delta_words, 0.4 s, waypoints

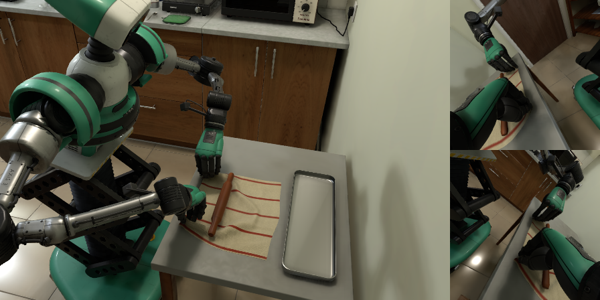R -85 701 664, 1 100 7, 23 -8 97, 0, tips 15 41 125, 21 51 126, 4 50 127, -12 47 122, -28 49 109. L -43 700 848, -2 100 -7, 23 7 97, 0, tips 13 -45 122, 21 -45 124, 2 -50 127, -13 -47 122, -27 -49 110. Base. Camera 1505, 2 59 81, 100 -3 0

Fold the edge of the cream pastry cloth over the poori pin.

R left 1 up 10 near 2t506547473i497474486m502485491r500500500l500501500 L right 1 up 9 away 3t508465478i497521488m503516491r500499500l499499500 B500500500
